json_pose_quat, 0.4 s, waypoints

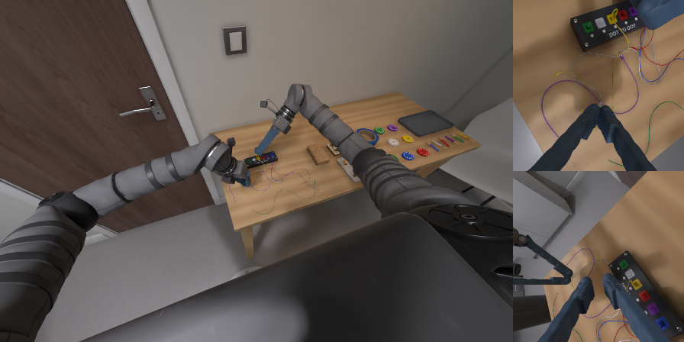R 547 -198 99, -18 67 -72, 80 -32 -50, 14. L 449 -108 47, 11 -36 -92, -57 -79 24, 0. Camera 89 -25 618, 56 -20 -80, -33 -94 0
{"right": {"position": [0.547, -0.198, 0.099], "rotation": [0.364, -0.806, -0.456, -0.095], "gripper": 0.014}, "left": {"position": [0.449, -0.108, 0.047], "rotation": [0.161, 0.939, -0.284, 0.107], "gripper": 0.000}}

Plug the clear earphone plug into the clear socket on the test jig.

{"right": {"position": [0.505, -0.158, 0.081], "rotation": [0.467, -0.855, -0.220, 0.045]}, "left": {"position": [0.462, -0.101, 0.049], "rotation": [0.275, 0.896, -0.274, 0.214], "gripper": 0.001}}
